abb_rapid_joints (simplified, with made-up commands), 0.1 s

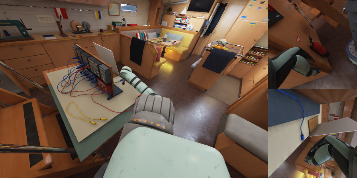R joints -6 48 35 92 34 -79 12, 300 -747 926, -29 -59 -76, 90 -43 0, 12, tips 13 22 104, 13 57 105, 5 36 62. L joints -27 31 -23 75 5 3 16, 130 338 538, 0 0 -100, -99 17 0, 13, tips 13 -21 105, 13 -57 105, 5 -37 62. Torso joints 280. Base. Head -72 40. Camera 60 -82 1415, 17 -73 -66, -95 -30 8
T_ROB_R: MoveAbsJ [-6.2,47.6,35.4,91.5,34.1,-79.2,11.6], v10, fine, tool0;
T_ROB_R: g_MoveTo 12.3;
T_ROB_R: Set_thumb [13.0,21.7,104.3];
T_ROB_R: Set_index [12.8,56.8,105.1];
T_ROB_R: Set_middle [5.3,36.4,62.1];
T_ROB_L: MoveAbsJ [-27.0,30.7,-23.4,74.6,5.5,3.1,16.5], v10, fine, tool0;
T_ROB_L: g_MoveTo 12.8;
T_ROB_L: Set_thumb [13.0,-21.5,104.9];
T_ROB_L: Set_index [12.7,-57.1,105.4];
T_ROB_L: Set_middle [4.8,-36.7,62.3];
Set_torso [279.8];
Set_base [0.0,0.0,0.0];
Set_head [-72.4,40.3];

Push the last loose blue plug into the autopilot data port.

T_ROB_R: MoveAbsJ [2.4,51.2,30.0,78.0,30.7,-71.9,8.9], v600, fine, tool0;
T_ROB_R: g_MoveTo 12.2;
T_ROB_R: Set_thumb [13.7,21.0,104.3];
T_ROB_R: Set_index [12.7,56.6,105.0];
T_ROB_R: Set_middle [5.3,36.4,62.2];
T_ROB_L: Set_thumb [12.6,-21.3,104.9];
T_ROB_L: Set_index [12.6,-56.8,105.4];
T_ROB_L: Set_middle [4.7,-36.8,62.5];
Set_base [0.0,-0.1,0.0];
